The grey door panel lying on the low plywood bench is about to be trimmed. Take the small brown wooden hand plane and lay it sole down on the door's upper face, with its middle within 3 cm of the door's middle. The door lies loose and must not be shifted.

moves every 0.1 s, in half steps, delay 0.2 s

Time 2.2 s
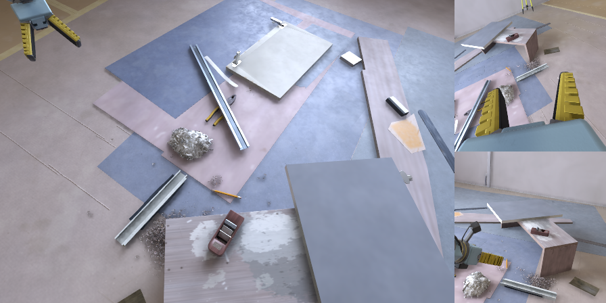C558 R388618402549552430420496440092e375542481

hold
R506502500501500502500
R515504503505502503500
R528508505510506505500
R539512506511510506500
R546514508512512508500
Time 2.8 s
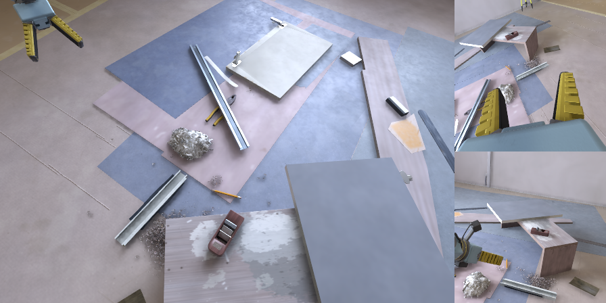C558 R392619402547556432419496441092e374542485

R545512506514510507500
R539510506514510507500e493484495
R535508504512510508500e493482485
R534510505511508506500e495482478
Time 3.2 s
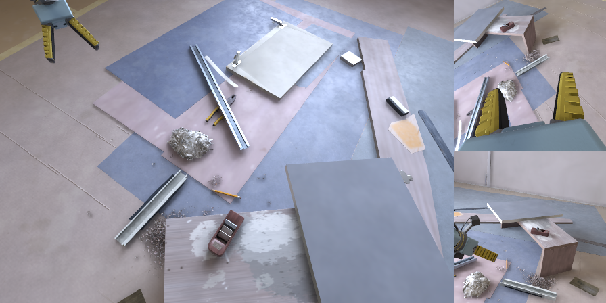C558 R402622404537566435414498448092e373541488

R532510504511508506500e497480469
R530508501510508505500
R530506501508506503500
R531506505508506503500
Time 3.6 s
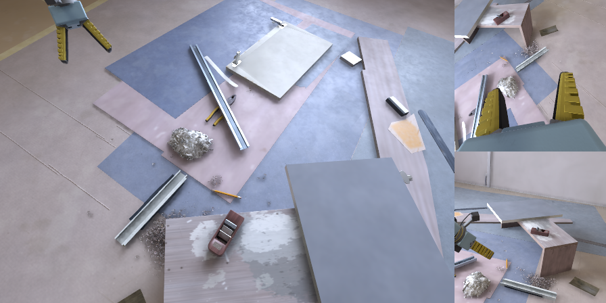C558 R409624404531572438412498453092e373536482

R527506503510506505500
R524508500510506505500e514478449
R530510501511508506500e526482451
R543512507515510505500e540482442
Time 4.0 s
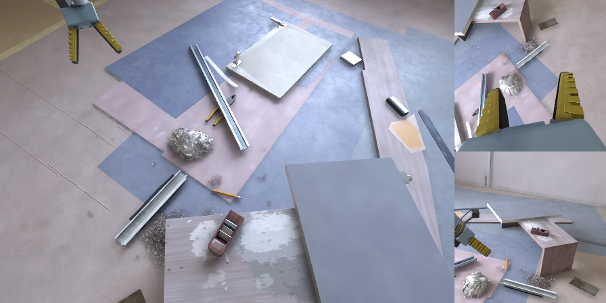C558 R414625405527576441410499456092e374532472

R555514508518510506500e554480440
R556516507519512507500e565484447
R559516510521512509500e573484450
R556514510521512509500e576486453
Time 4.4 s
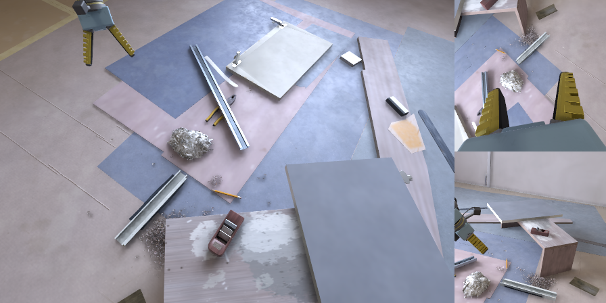C558 R425628406520584449407500464092e385528460

R542510506515510505500
R522506505510506502500
R505504503
R500500500
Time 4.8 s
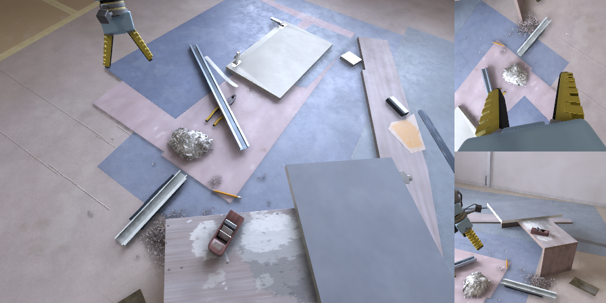C558 R434630408514590458405500470092e397526453

hold
hold
hold
B503500498
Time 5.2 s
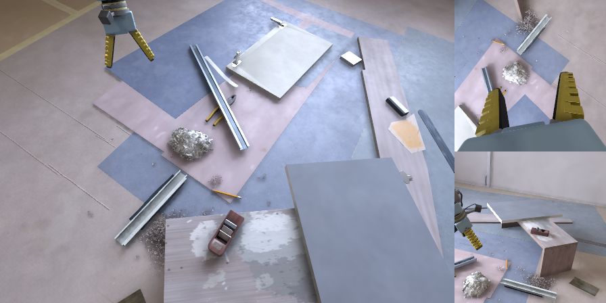C558 R434630408513590458405500470092e397526453

B508500496
B513500493
B517500490
B521500487
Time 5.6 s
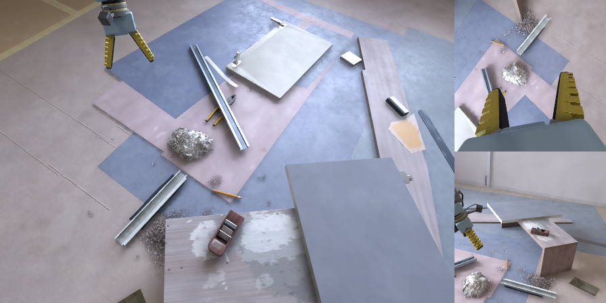C558 R435630406513590458404500471092e399526451

B526500485
B531501482
B535502480
B539502478
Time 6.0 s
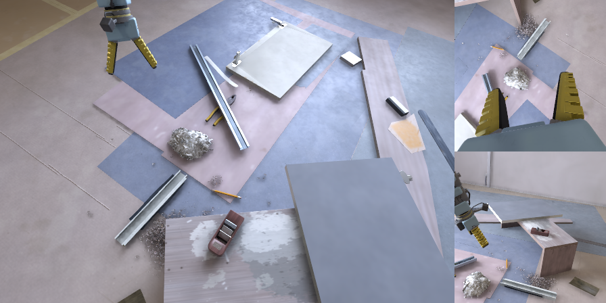C558 R438630398511590458403500476092e404526445

B544502475
B548504473
B551506471
B554507470
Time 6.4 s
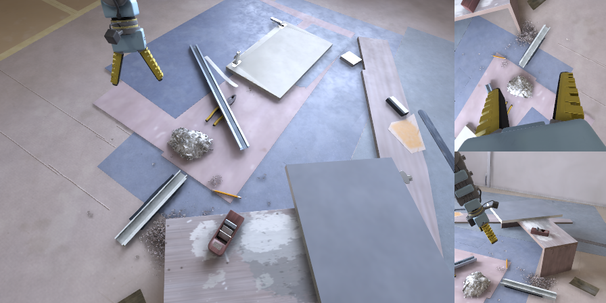C558 R445630385508590457401500483092e414526435

B558509468
B561510466
B563512465
B564515464
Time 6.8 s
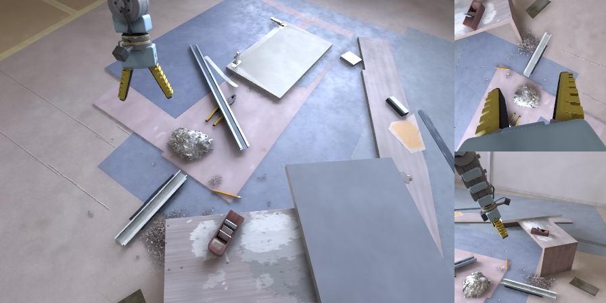C558 R455630367503590456400500494092e428526421

B566518463
B568520462
B569521461
B569524461
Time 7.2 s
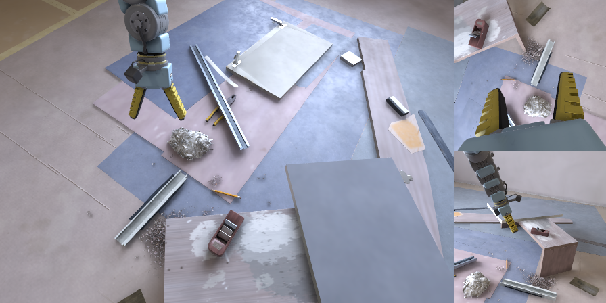C558 R464630352499590456400500504092e445526407

B568527461
B568529461
B566530461
B565532461
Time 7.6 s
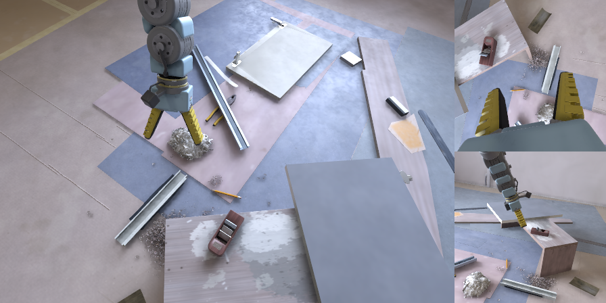C558 R477630334493590457402500518092e463526393

B563534461
B560535462
B557535463
B555535465
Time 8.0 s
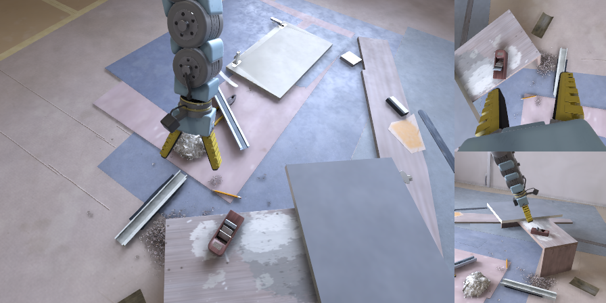C558 R488630320488590458404500529092e481526380

B552536466
B548536467
B544534468
B540533470
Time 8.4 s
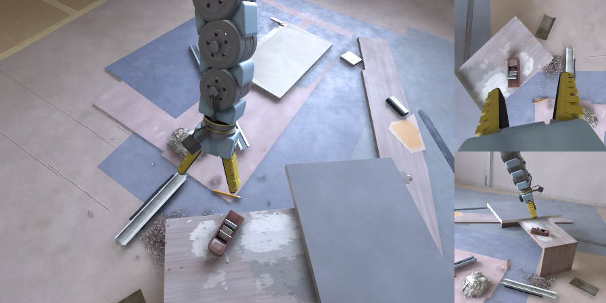C558 R497630310484590459407500538092e497526369

B537532473
B534530475
B530528476
B526526479
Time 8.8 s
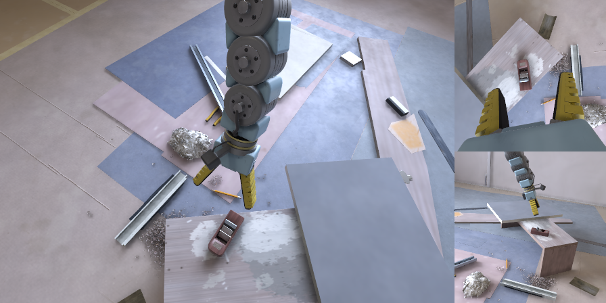C558 R505630303480590461411500546092e510526361

B523523481
B520520484
B516518486
B512514489
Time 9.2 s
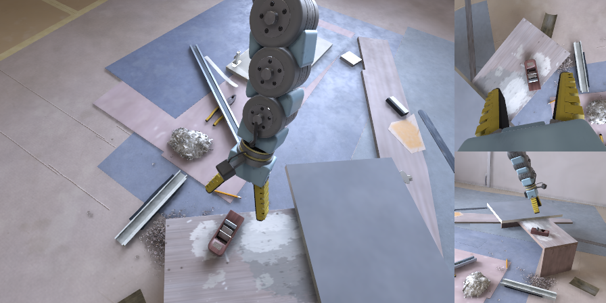C558 R510630298478590462414500551092e519526356

B509510492
B506507494
B504504497
hold
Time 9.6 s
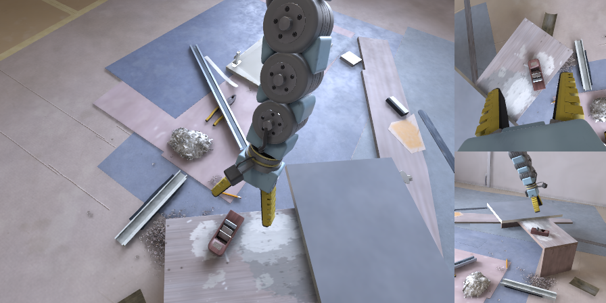C558 R512630297477590463415500553092e523526354

hold
hold
hold
hold
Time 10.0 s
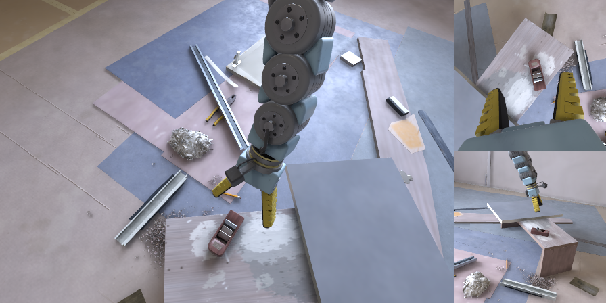C558 R512630297477590463415500553092e523526354

hold
hold
R500504500
R500516500e500516500
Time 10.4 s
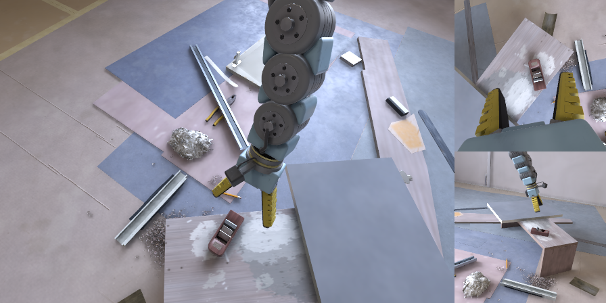C558 R513630297477590463415500553092e523526354

R500530500e498532501
R500544500e500544500
R500552500e504552499
R500552500e504550499
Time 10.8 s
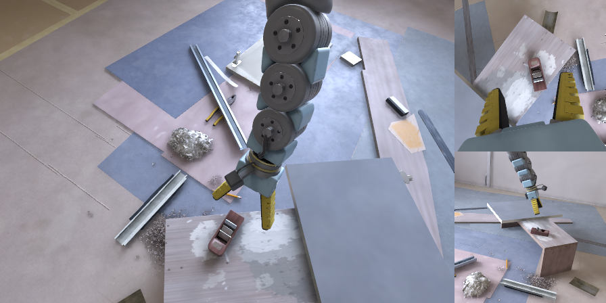C558 R513639297477590463415500553092e523533354

R500542500e500542500
R500540500e500542500
R500542500e500542500
R500536500e497536500
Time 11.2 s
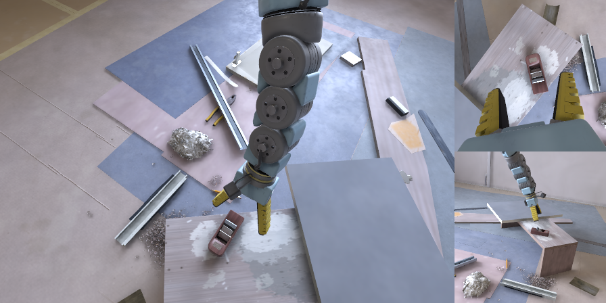C558 R512649297477590463416500553092e524543354

R500522500e494524502
hold
hold
hold
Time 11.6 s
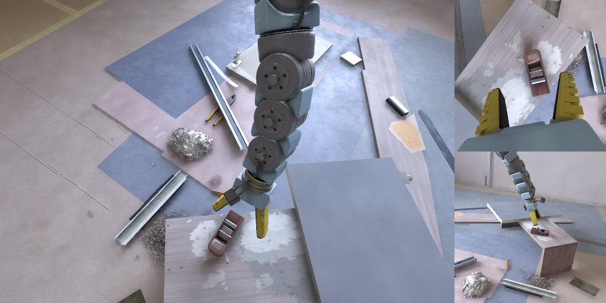C558 R513653297477590463415500553092e523548354

hold
hold
R492508499
R482518497500500500478
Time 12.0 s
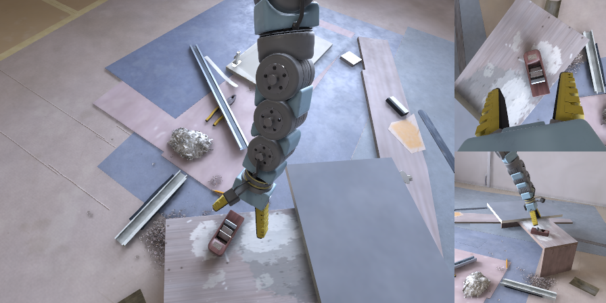C558 R512653297477590463415500553092e523548354

R474532491
R474544485500502500500e518536472
R480544483e525538471
R491538487e523532472
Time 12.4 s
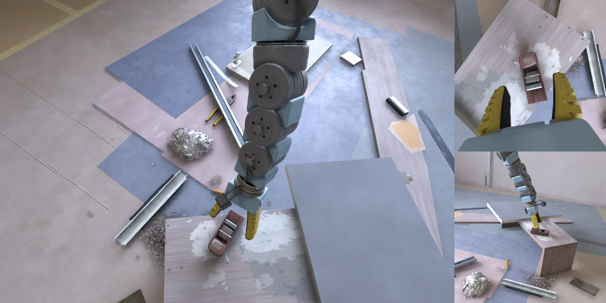C558 R507661295477590463416500554070e524553350

R497530490e520524475
R495524491e516518476
R498514491e510510481
Re505504490
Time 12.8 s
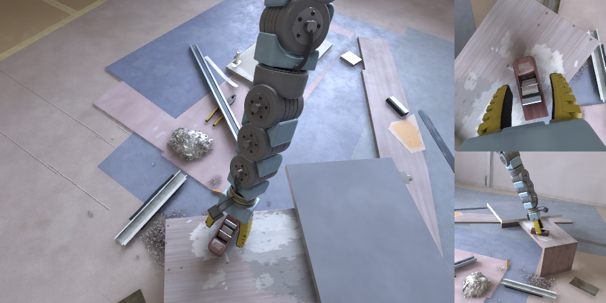C558 R505666293477590463416500554070e528558344

hold
hold
R503502500500500500460
R500500500500500500460
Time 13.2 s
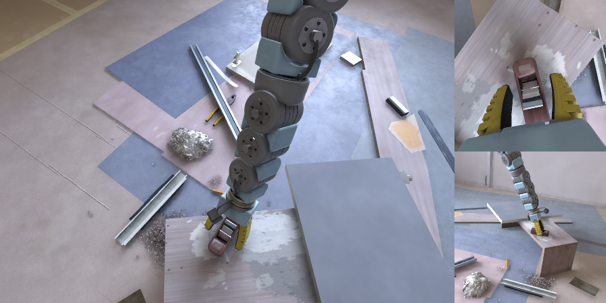C558 R505667292477590463416500554070e529559343

R500500500500500500460
R500500500500500500468
hold
hold
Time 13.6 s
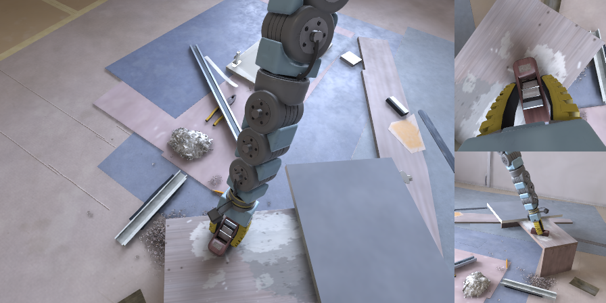C558 R505667292476590463416500554042e528559343

R500498500
R500490500
R502476499
R500460497
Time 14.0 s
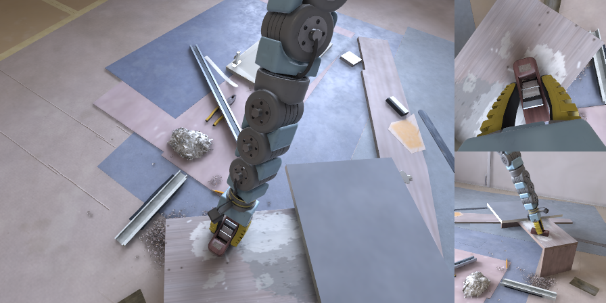C558 R505665292476590463416500554041e528558344

R499456498
R498466501
R498480501
hold
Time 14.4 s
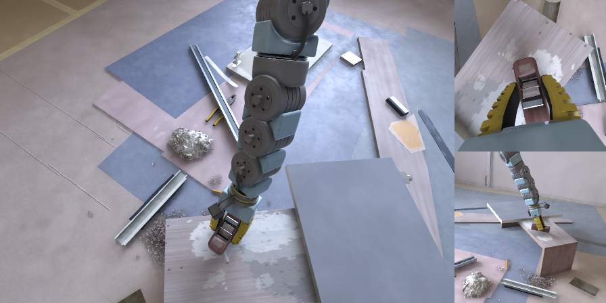C558 R505657292476590463416500554041e524552347

hold
hold
hold
hold
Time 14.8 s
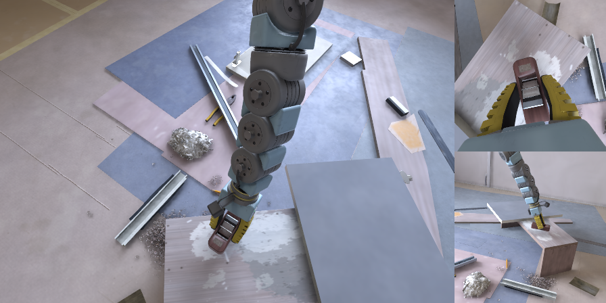C558 R505657292477590463416500554041e523551348

R510494499500498500500
R524488498500496500500
R550484497500494500500
R571482494500490500500
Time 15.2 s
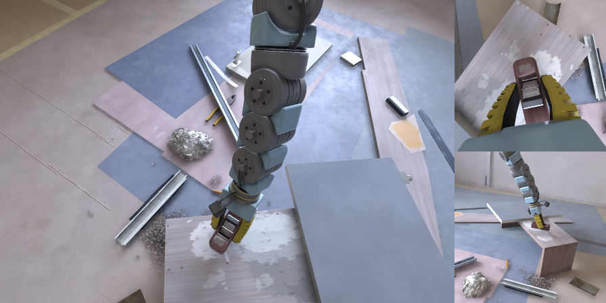C558 R509655292477590463415500553041e524551349

R593482491502488499500
R600482488502488499500
R605486487500486500500
R607488490500486500500
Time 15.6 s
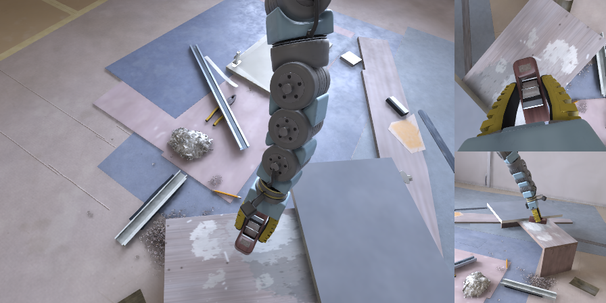C558 R526652290480590461411500546041e529550351

R606490491500486497500
R606492491502486499500
R604494489500486500500
R607496490500486500500
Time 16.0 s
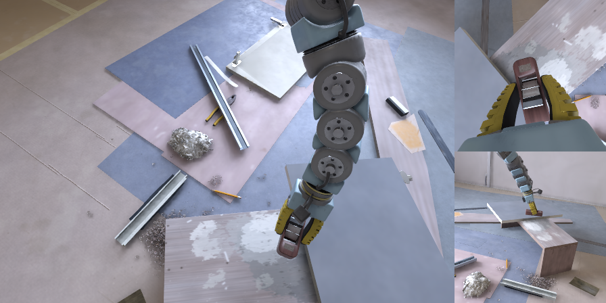C558 R549649288484590459407500537041e538551349

R607498490502486499500
R604500489502488499500
R603502491500488500500
R604506492500486500500
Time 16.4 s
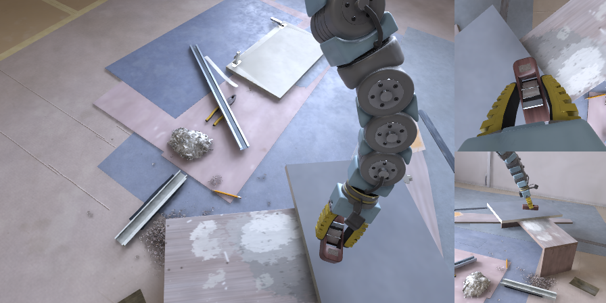C558 R572649285488590458404500527041e550555345

R600516493502486499500
R587524491500488500500
R559532494
R536536498
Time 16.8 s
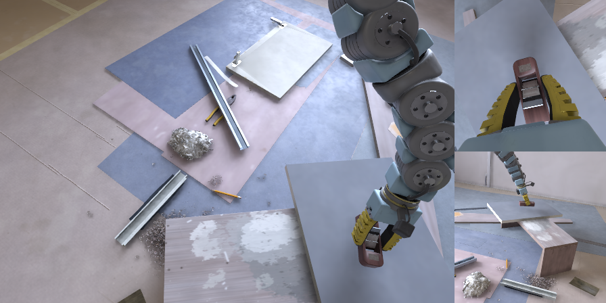C558 R595654283492590457401499517041e564561342

R514534501
R503524500
R503516500
R498510501
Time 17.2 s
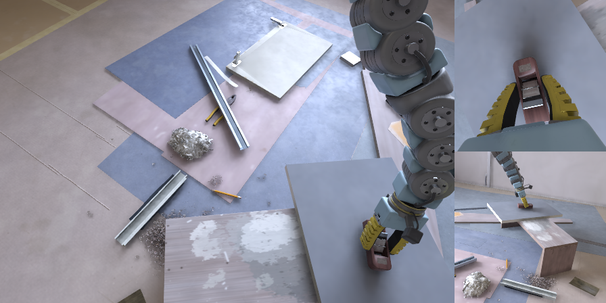C558 R599660283493590457401500517041e572565342

R498504501
hold
hold
R497502500500500500523
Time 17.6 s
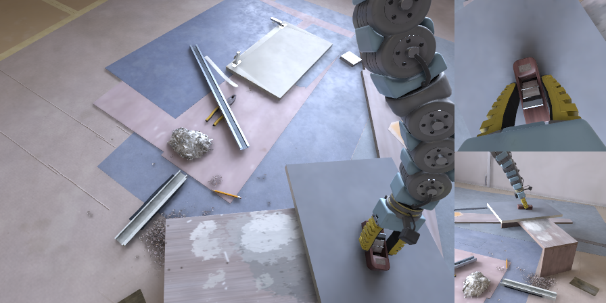C558 R599661283493590457401500517041e573566343

hold
hold
hold
hold
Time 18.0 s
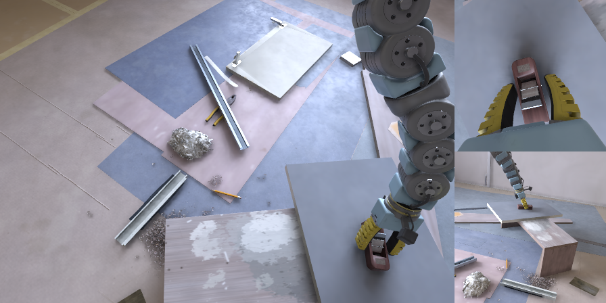C558 R598662283493590457401500517062e573566343

hold
R501494502500500500530
R502482506
R502464514
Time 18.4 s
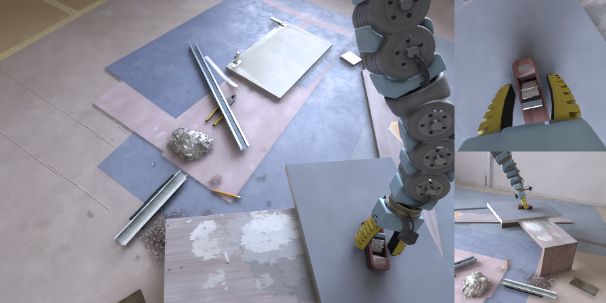C558 R599661283493590457401500517062e573566343

R501442523
R506428529
R505426530
R505438527
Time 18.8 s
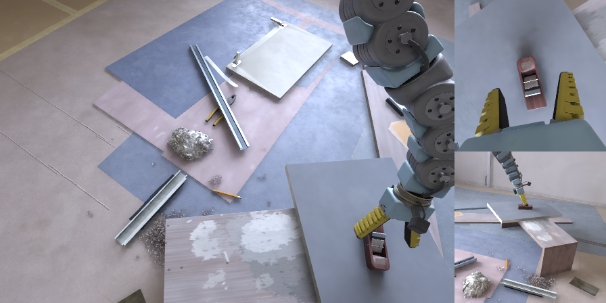C558 R600647289493590457401500517092e565560344

R503458519
R499478508
R504492502
R502498499
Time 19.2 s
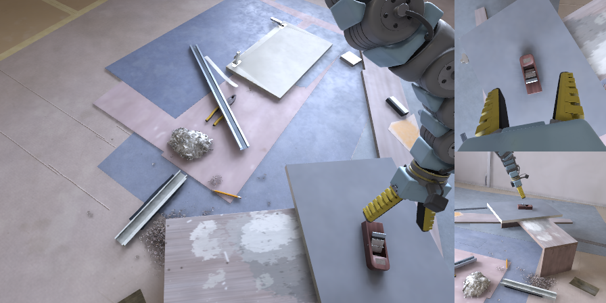C558 R600639292493590457401500516092e561554345

hold
hold
hold
hold
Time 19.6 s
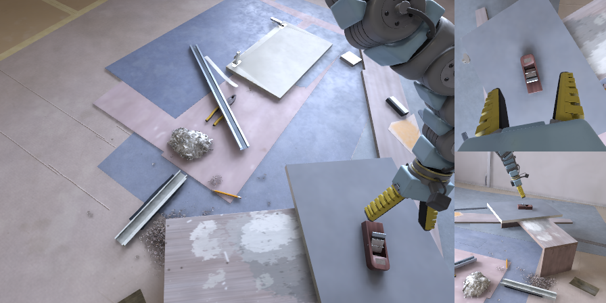C558 R600639292493590457401500517092e561554345

hold
hold
hold
hold
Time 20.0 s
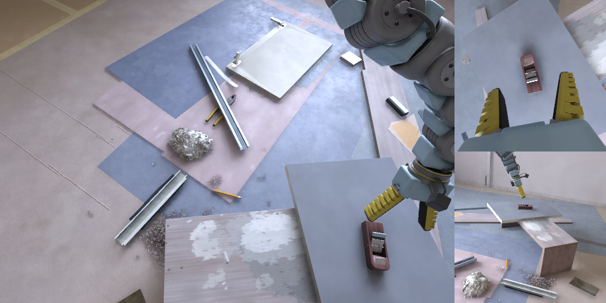C558 R600639292493590457401500517092e561554345

hold
hold
hold
hold
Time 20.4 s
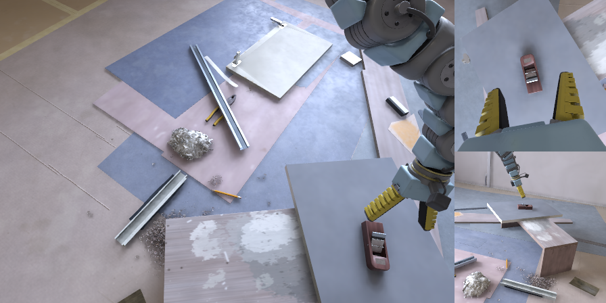C558 R600639292493590457401500517092e561554345

hold
hold
hold
hold
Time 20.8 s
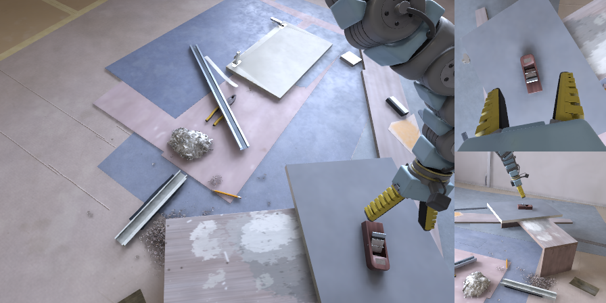C558 R600639292493590457401500517092e561554345

done
